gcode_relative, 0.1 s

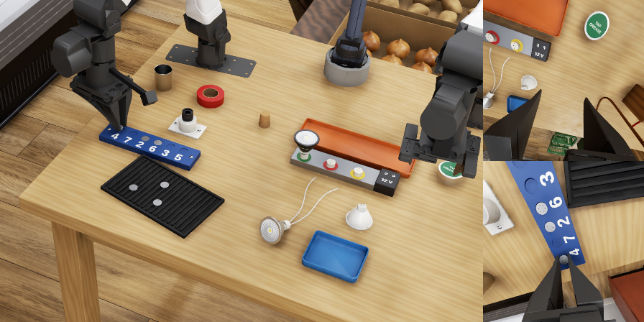R 373 -387 31, 1 -1 -100, 96 -28 2, 15. L 389 215 125, 7 -2 -100, 1 100 -2, 75. Camera 1507 140 1054, -72 -18 -67, -28 96 6

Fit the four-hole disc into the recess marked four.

T1 G91 G1 X0.3 Y-0.1 Z-0.5 A0.0 B0.1 C-0.2 S14.7
